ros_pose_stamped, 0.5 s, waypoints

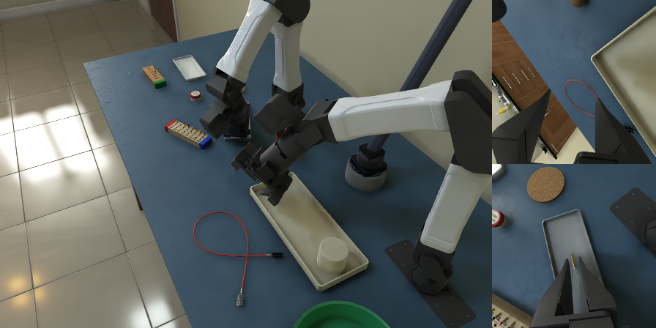R 210 -352 836, -24 -50 -83, -89 46 -2, 17. L 312 -28 897, 55 -25 -80, -48 69 -55, 75. Camera 567 536 1530, -29 -67 -69, -92 40 0
right_pose: {position: {x: 0.2099, y: -0.3518, z: 0.8359}, orientation: {x: 0.494, y: -0.819, z: 0.159, w: 0.245}}
right_gripper: {position: 0.0169}
left_pose: {position: {x: 0.3121, y: -0.0279, z: 0.8974}, orientation: {x: -0.325, y: 0.890, z: -0.225, w: 0.226}}
left_gripper: {position: 0.0750}

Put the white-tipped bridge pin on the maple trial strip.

right_pose: {position: {x: 0.2123, y: -0.3541, z: 0.8321}, orientation: {x: 0.531, y: -0.791, z: 0.168, w: 0.254}}
left_pose: {position: {x: 0.3110, y: -0.0281, z: 0.8968}, orientation: {x: -0.331, y: 0.889, z: -0.226, w: 0.221}}
